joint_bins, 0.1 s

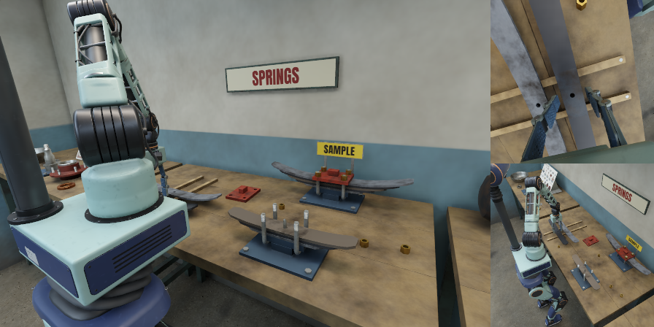R joints -60 41 -16 111 20 32 -58, 341 336 44, -1 0 -100, -100 3 1, 63. Torso joints 379. Base. Camera -233 -484 431, 79 54 -29, 55 -83 -6

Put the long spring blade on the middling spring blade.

128 128 128 128 128 128 128 116 128 128 128 128
